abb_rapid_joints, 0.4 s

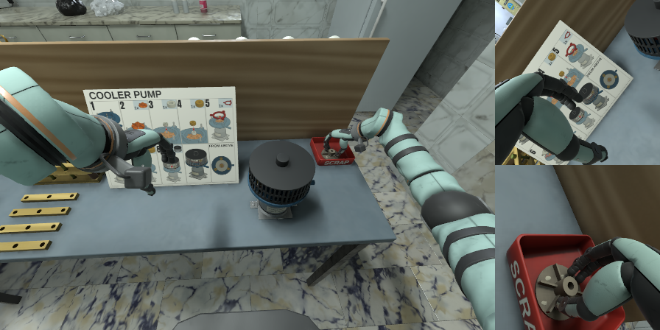R joints 55 41 -21 47 -129 71 121, 661 -342 27, 0 0 -100, 83 56 0, 29, tips 13 18 104, 20 60 105, 6 60 105. L joints 78 66 -39 144 116 -124 123, 378 142 272, 0 0 -100, -99 17 0, 59, tips 13 -3 104, 20 -75 105, 6 -75 105. Torso joints 230. Base. Head -2 41. Camera 151 -4 551, 65 -3 -76, -4 -100 1
T_ROB_R: MoveAbsJ [55.4,41.4,-21.0,47.2,-128.7,71.5,120.7], vmax, fine, tool0;
T_ROB_R: g_MoveTo 28.9;
T_ROB_R: Set_thumb [12.8,18.3,104.1];
T_ROB_R: Set_index [20.2,59.6,105.3];
T_ROB_R: Set_middle [5.5,60.0,105.3];
T_ROB_L: MoveAbsJ [78.3,66.0,-39.0,144.1,116.1,-124.1,122.7], vmax, fine, tool0;
T_ROB_L: g_MoveTo 59.5;
T_ROB_L: Set_thumb [12.6,-3.0,104.4];
T_ROB_L: Set_index [20.1,-75.1,105.3];
T_ROB_L: Set_middle [5.7,-75.0,105.2];
Set_torso [230.3];
Set_base [0.0,0.0,0.0];
Set_head [-2.3,41.1];

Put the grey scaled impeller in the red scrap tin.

T_ROB_R: MoveAbsJ [54.9,45.1,-21.6,54.6,-129.5,75.4,124.9], vmax, fine, tool0;
T_ROB_R: g_MoveTo 30.5;
T_ROB_R: Set_thumb [12.7,17.9,104.1];
T_ROB_R: Set_index [20.1,60.5,105.3];
T_ROB_R: Set_middle [5.5,61.1,105.3];
T_ROB_L: MoveAbsJ [78.4,66.0,-39.0,144.2,116.2,-124.1,122.8], vmax, fine, tool0;
T_ROB_L: g_MoveTo 59.9;
T_ROB_L: Set_thumb [12.6,-2.8,104.4];
T_ROB_L: Set_index [20.0,-75.3,105.3];
T_ROB_L: Set_middle [5.7,-75.2,105.2];
